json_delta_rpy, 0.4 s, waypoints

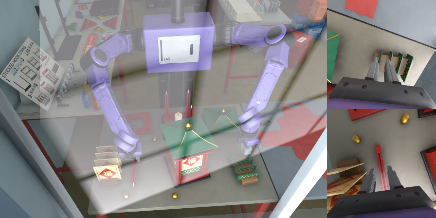R 533 -238 56, -26 0 -97, -1 100 0, 34. L 535 264 80, -2 11 -99, 99 15 0, 20. Base. Camera 1175 -92 971, -72 0 -69, 4 100 -4

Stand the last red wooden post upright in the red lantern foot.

{"right": {"position": {"x": -0.5, "y": -0.6, "z": -40.4}, "rotation": {"roll": 0.0, "pitch": 0.2, "yaw": -0.4}}, "left": {"position": {"x": 0.0, "y": 0.0, "z": 0.1}}, "base": {"forward": 0.1, "left": 0.0, "turn_left": 0.0}}
